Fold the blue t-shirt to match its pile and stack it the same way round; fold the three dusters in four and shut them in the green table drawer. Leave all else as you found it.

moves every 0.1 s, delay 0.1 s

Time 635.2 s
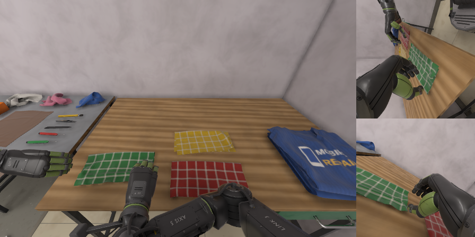C537 R470609312489579561504439579031t515524625i521569625m504570626r488569621l472572609e544607289 L400607320514579560402500522032t515477624i521429625m504429625r488429621l472427609e369558223 E500536

R501497498e502502499
hold
hold
hold
B500498495
B499496485
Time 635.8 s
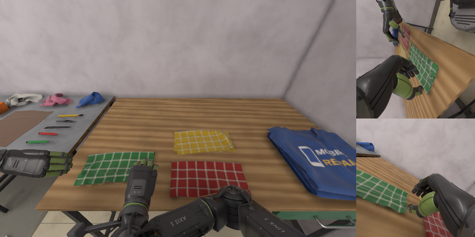C537 R470608312489578561504439579031t515524625i521569625m504570626r488569621l472572609e543608287 L400607320514579560402500522032t515477624i521429625m504429625r488429621l472427609e369558223 E500536

B499493473
B498490463
B497487454
B497484445
B496482438
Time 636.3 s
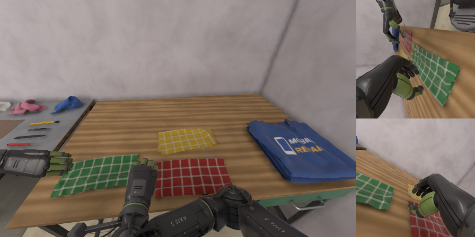C537 R470608312489578561505439579031t515524625i521569625m504570626r488569621l472572609e541608288 L400607320514579560402500522032t515477624i521429625m504429625r488429621l472427609e368558220 E500536

L502500499 B495480432
B494479427
B495478423
B495478420
B495478419
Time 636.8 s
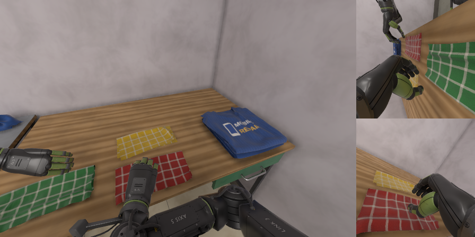C536 R470608315489578561504439579031t515524625i521569625m504570626r488569621l472572609e540609293 L399607323514579560402500522032t515477624i521429625m504429625r488429621l472427609e367558225 E500536

R501500502500500500500 B495478420
R502499499 B495479423
B496480427
B496481432
B496483439
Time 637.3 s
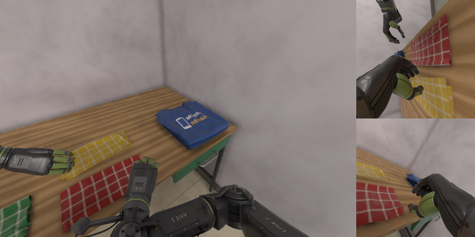C536 R470608315489578561504439579031t515524625i521569625m504570626r488569621l472572609e541608293 L400607324514579560402500522032t515477624i521429625m504429625r488429621l472427609e367558226 E500536

B497485447
B498488455
R500499499 B498490465
B498493476
B499496487
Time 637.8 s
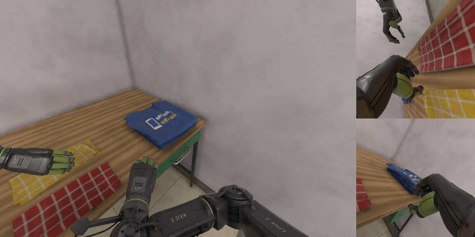C537 R470608315489578561504439579031t515524625i521569625m504570626r488569621l472572609e543608292 L400607324514579560402500522032t515477624i521429625m504429625r488429621l472427609e368558228 E500536

hold
hold
hold
hold
hold
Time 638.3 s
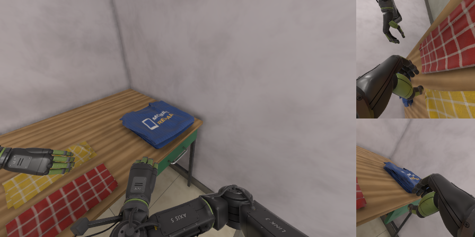C536 R470608315489578561504439579031t515524625i521569625m504570626r488569621l472572609e544608291 L400607324514579560402500522032t515477624i521429625m504429625r488429621l472427609e369558229 E500536

R503499500500498500500 L502498500499497500500t500506500i500494500m500494500r500494500l500494500
R505499500501497500500e508505497 L501498499497493499500
R508500502501495500500e514508496 L502498498496488498500
R509500503501493499500e519507497 L502497498495485498500i500499500
R511500504502492499500 L502497498494484499500
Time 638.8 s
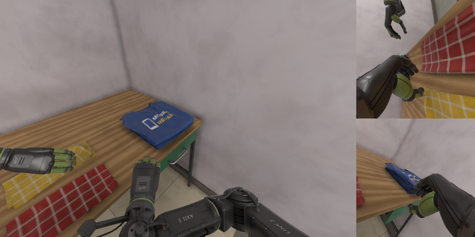C536 R472608316486578561499438579031t515524625i521569625m504570626r488569621l472572609e548610291 L400607323508581558400503509044t515482624i521424625m504424625r488424621l472422609e369557228 E500536

R512501505502492500500 L503497498494484498500
R513502506501493500500 L503498497494484498500
R513502507501493499500 L503497496494484498500
R514502507502492499500 L503497495494484498500
R515502508502492499500 L503497495494484498500
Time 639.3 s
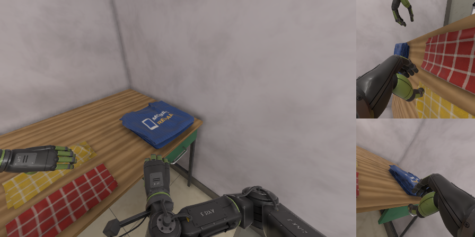C536 R478609319479576561487436576031t515524625i521569625m504570626r488569621l472572609e562610291 L400606322495588548402506479044t515482624i521424625m504423625r488423621l472421609e369557223 E500536

R516503509501493499500 L504497495494484498500
R516503510501493500500e532489501 L504497494494484498500
R516504511501493500500 L504498494494484498500
R516504511501492500500 L504497494494484498500
R516504512501492499500 L504497494494483498500
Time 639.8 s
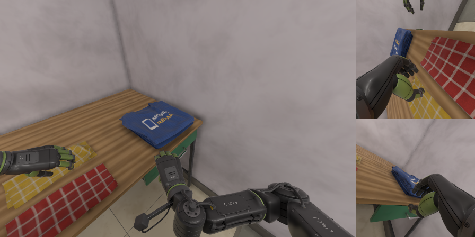C536 R485612324471575559476435572031t515524625i521569625m504570626r488569621l472572609e579605292 L401606318486593535413505451044t515482624i521424625m504423625r488423621l472421609e370555219 E500536

R517504512502493499500 L503497493494483498500
R517505513502493499500 L503497493494484498500
R517506513501492500500e530484493 L503498493494485498500
R518507514502491501500e530484490 L504498493494489497500
R519510515503491501500e529487487 L504497492494494496500
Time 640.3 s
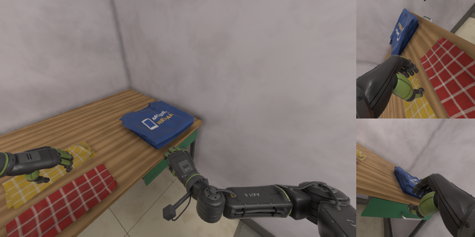C536 R493615331464574556466433566031t515524625i521569625m504570626r488569621l472572609e596598288 L402605314481596519431501428044t515482624i521424625m504423625r488423621l472421609e370554217 E500536

R520514516504490502500 L504497491494498495500
R521517518504489502500 L503498490494500494500
R523521519504489502500 L504498488495500494500e501503496
R522522520505489502500 L504498488495500494500
R518519516503491502500 L504498490496500495500
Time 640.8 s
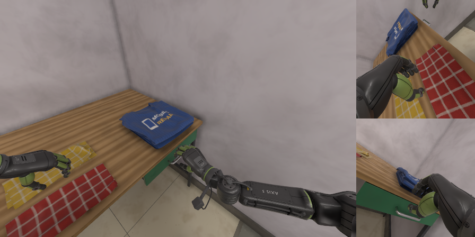C536 R504624341451569554456427553031t515524625i521569625m504570626r488569621l472572609e610595279 L404604308490599508433500425044t515482624i521424625m504423625r488423621l472421609e370554216 E500536

R513514511502494501500 L503498492497500496500
R510511509502495501500 L503498494497500497500
R507509509503495501500 L502498494497500498500
R509510510502495501500 L503499494498500498500
R511511509502496500500 L503499494498500498500
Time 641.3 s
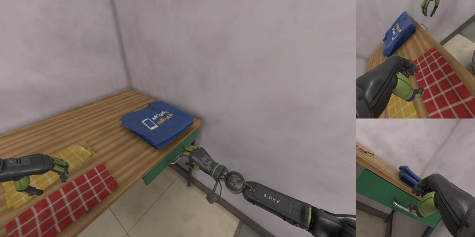C536 R509631347443565551452424544031t515524625i521569625m504570626r488569621l472572609e609605268 L405604304497600502433500426044t515482624i521424625m504423625r488423621l472421609e370554214 E500536

R515513509501498499500 L502499495498500498500
R511508507502498500500e477522484 L502498496499500498500
R506503504 L502499498499500499500
hold
R501499501 L501499501
